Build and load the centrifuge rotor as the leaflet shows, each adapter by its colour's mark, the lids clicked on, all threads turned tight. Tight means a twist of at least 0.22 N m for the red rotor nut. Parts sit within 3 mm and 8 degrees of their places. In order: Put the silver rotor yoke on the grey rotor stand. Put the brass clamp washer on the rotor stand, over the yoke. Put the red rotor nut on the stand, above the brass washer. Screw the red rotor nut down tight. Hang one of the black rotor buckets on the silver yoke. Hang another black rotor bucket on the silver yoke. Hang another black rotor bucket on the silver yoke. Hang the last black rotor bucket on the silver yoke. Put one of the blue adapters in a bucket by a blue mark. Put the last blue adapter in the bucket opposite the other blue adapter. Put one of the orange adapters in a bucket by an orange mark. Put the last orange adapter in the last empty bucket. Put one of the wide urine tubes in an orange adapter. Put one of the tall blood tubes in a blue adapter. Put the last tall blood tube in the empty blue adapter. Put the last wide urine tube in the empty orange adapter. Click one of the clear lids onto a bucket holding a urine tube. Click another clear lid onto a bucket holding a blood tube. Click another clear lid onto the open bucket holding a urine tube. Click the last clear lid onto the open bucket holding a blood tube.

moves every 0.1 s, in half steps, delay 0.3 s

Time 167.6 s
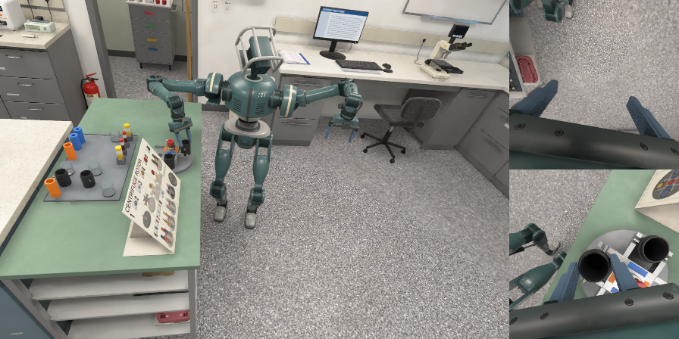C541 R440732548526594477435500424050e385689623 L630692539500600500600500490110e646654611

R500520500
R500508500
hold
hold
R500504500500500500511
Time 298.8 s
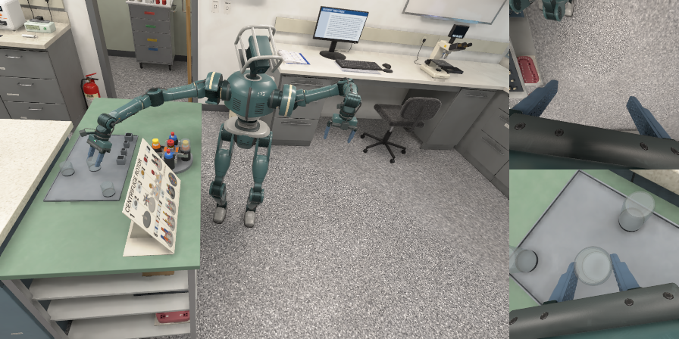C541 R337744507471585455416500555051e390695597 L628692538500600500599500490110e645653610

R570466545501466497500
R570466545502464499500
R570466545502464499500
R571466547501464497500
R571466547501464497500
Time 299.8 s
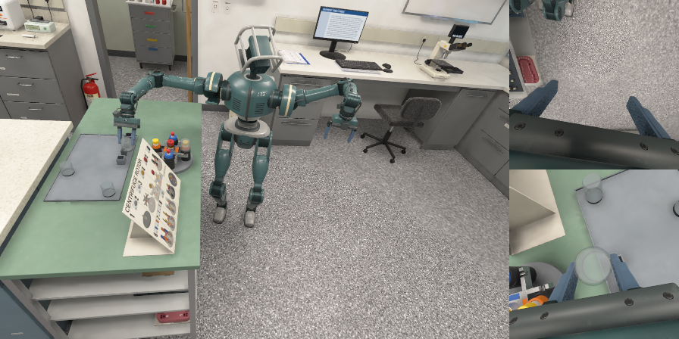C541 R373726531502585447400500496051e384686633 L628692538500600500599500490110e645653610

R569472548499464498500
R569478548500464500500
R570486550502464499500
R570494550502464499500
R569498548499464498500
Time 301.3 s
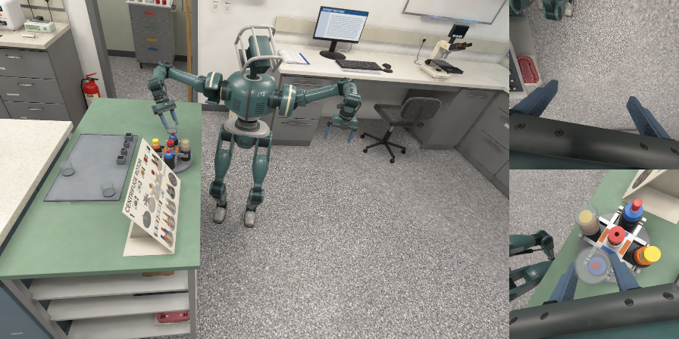C541 R420717565540585466435500424051e390682657 L628692538500600500599500490110e645653610

R502504499
R500508500
R500512500
R500516500
R500522500
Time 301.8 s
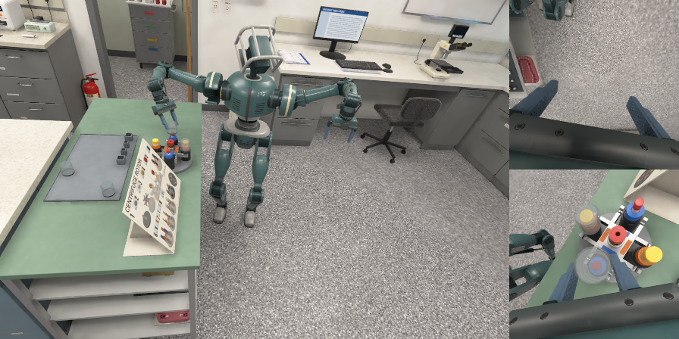C541 R420718564541585466436500423051e390682657 L628692538500600500599500490110e645653610

R501530502e501506506
R501536502
R498538501
R498536501
R500526500
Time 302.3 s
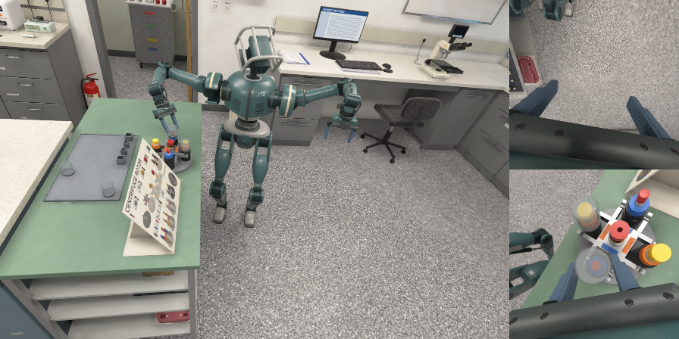C541 R420724565541585466436500423051e390682658 L628692538500600500599500490110e645653610

R500516500
R502514499
R502514499
R502520499501500502500
R503526498504500502500
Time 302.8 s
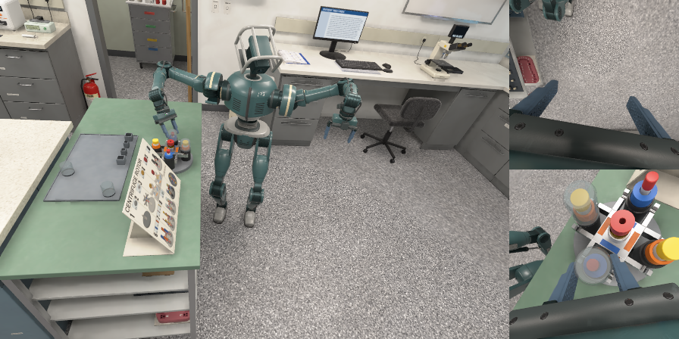C541 R420731564541585466436500423051e390682658 L628692538500600500599500490110e645653610

R502532496
R502536496504500502500
hold
hold
R500522500504500502500
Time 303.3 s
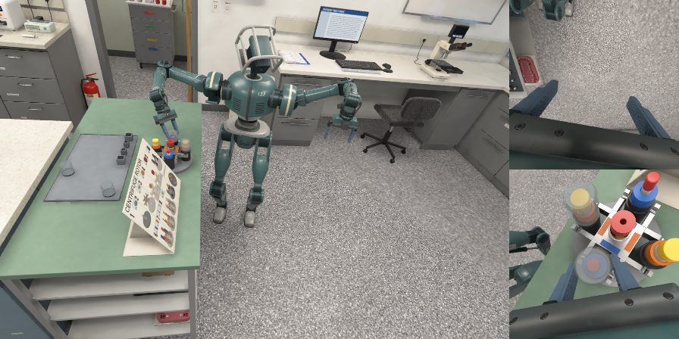C541 R420732564540585466436499423051e390682658 L629692539500600499599500490110e645653610

R498508501503500501500
R498496501
R498488501501500502500
R498486501500500500500
R501492502
hold
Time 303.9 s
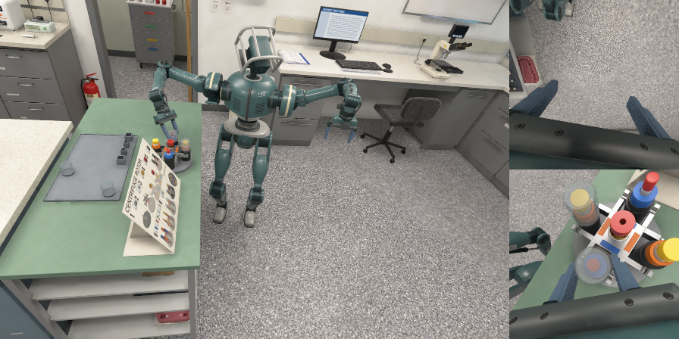C541 R420732564541585466436500423051e390682658 L628692538500600500599500490110e645654610

hold
R500500500
R500504500
R500508500
R498508501
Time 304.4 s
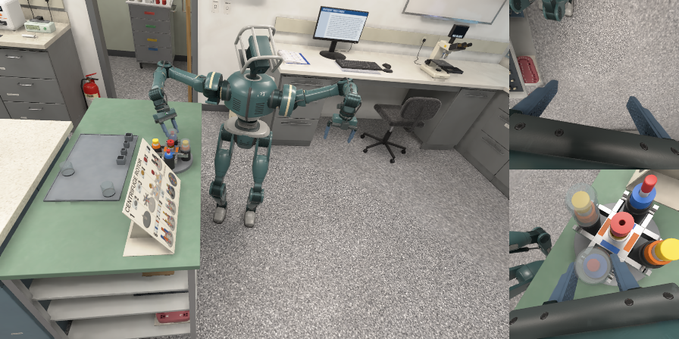C541 R420730565541585466436500423051e390682658 L628692538500600500599500490110e645653610

R498504501
hold
hold
R500500500500500500513
hold
hold
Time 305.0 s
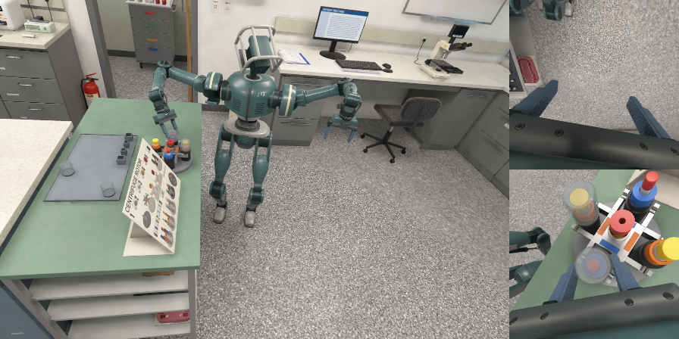C541 R420732564541585466436500423051e390681658 L628692538500600500599500490110e645653610

hold
R500490500
R500470500
R500450500
R500436500e497512495
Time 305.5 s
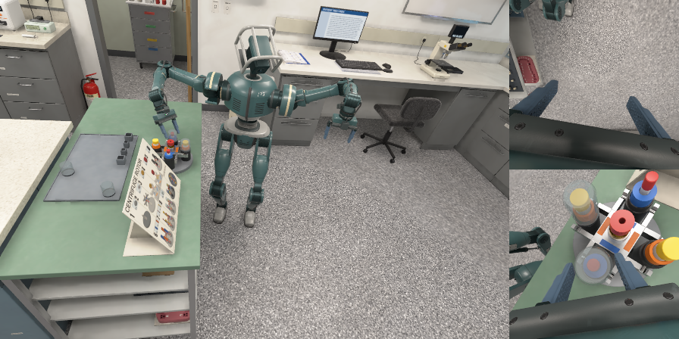C541 R420732564541585466436500423064e390681658 L628692538500600500599500490110e645653610

R500426500
R502420499
R502424499
R502436499
R500454500
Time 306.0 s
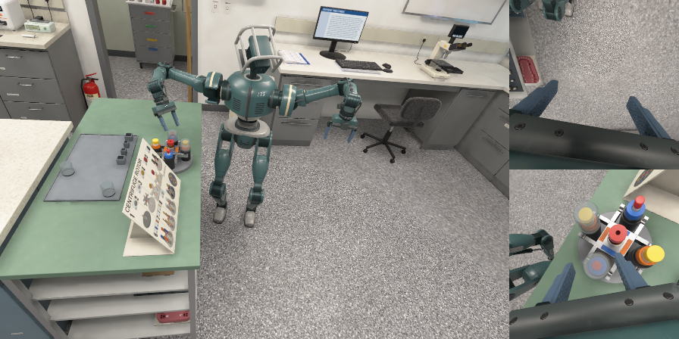C541 R420717565541585466436500423064e390683657 L628692538500600500599500490110e645653610

R500480500
hold
hold
hold
hold
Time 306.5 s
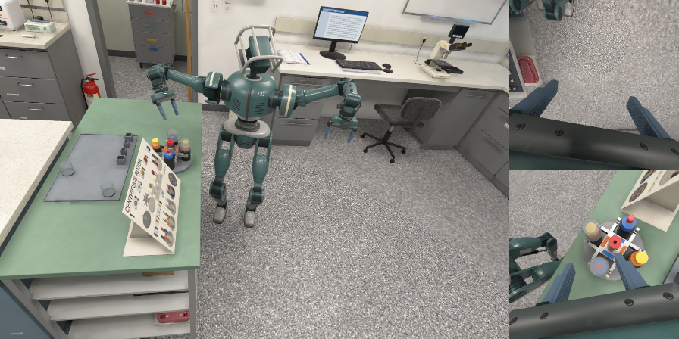C541 R420702565541585466436500423064e388683653 L628692538500600500599500490110e645653610

hold
R500502500
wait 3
B504501500
B513504500
B526507500
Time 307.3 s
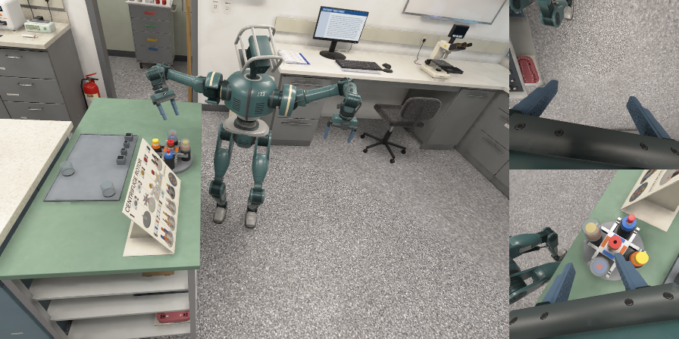C541 R420703565541585466436500423064e388683653 L628692538500600500599500490110e645653610

B539510500
B549513500
B555516500
B557516500
B556516500
